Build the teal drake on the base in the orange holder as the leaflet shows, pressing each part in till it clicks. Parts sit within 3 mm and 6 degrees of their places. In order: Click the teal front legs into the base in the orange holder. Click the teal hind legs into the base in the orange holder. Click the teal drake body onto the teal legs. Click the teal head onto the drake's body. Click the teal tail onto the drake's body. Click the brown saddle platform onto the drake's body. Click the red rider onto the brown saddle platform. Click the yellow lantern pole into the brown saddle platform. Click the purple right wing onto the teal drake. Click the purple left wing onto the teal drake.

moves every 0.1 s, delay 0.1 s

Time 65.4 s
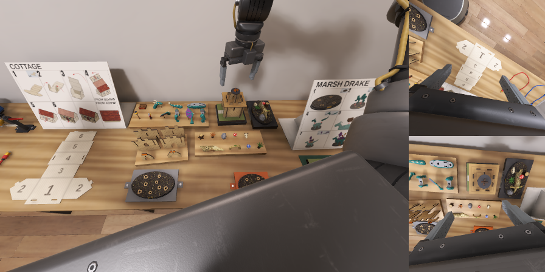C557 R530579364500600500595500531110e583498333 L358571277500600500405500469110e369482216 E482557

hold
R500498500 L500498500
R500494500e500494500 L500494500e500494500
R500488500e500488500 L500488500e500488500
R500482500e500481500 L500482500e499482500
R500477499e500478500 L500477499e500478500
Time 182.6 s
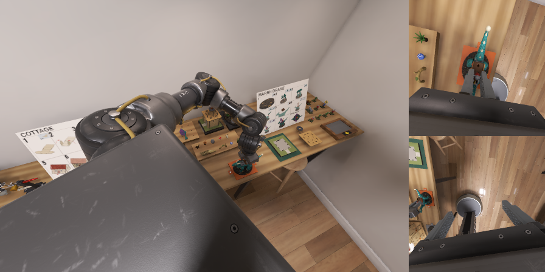C553 R633580251500600500564500423110e624499190 L557666335522597510536501407025e499578367 E550553

hold
hold
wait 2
L500497499
L498493499e501492502
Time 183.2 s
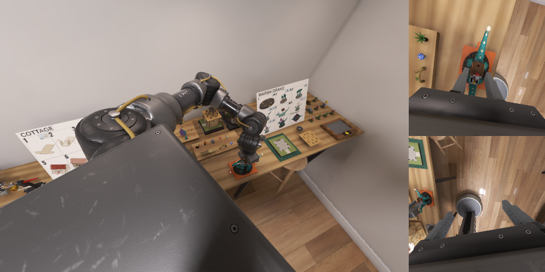C553 R633580251500600500564500423110e624499190 L557666335522597510537501407036e500578367 E550553

L494485500
L489479501499497500500
L479473504497492501500e488475512
L468471508496486501500e481468515
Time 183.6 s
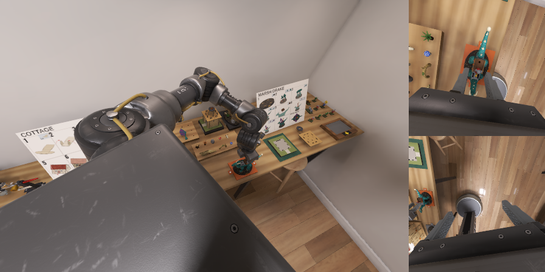C553 R633580251500600500564500423110e624499190 L554660335522597510539500408036e498574369 E550553

L455475515494477502500e469468517
L445483520492469504500e457471519
L436492525491462505500e446482516
L433499526491458506500e438489514
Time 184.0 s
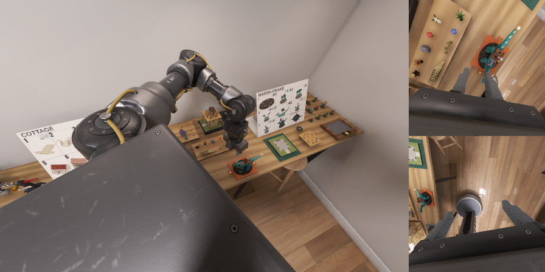C553 R633580251500600500564500423110e624499190 L533650343514599507573494431036e481560377 E550553

L430504526491456506500
L430505525493455507500
L430505523495456507500
L430505522496455508500
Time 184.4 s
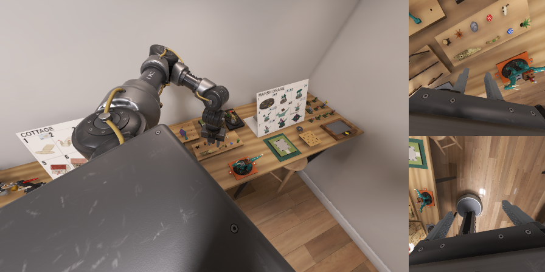C553 R633580251500600500564500423110e625499190 L505652353503600502599497487036e454559378 E550553

L430505520497455508500
L429506518498455509500
L428506517500455510500
L428505515501456510500
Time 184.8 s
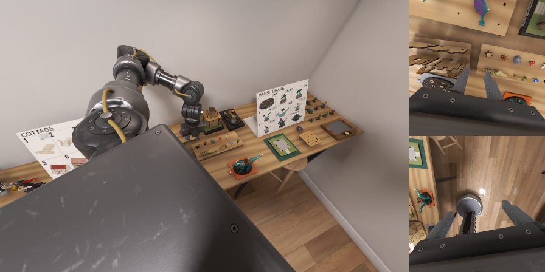C553 R633580251500600500564500423110e625499190 L476655360491600497587509548036e430558373 E550553

L428504514502456511500
L427504512503455511500
L428505511505456512500
L427506509506457512500
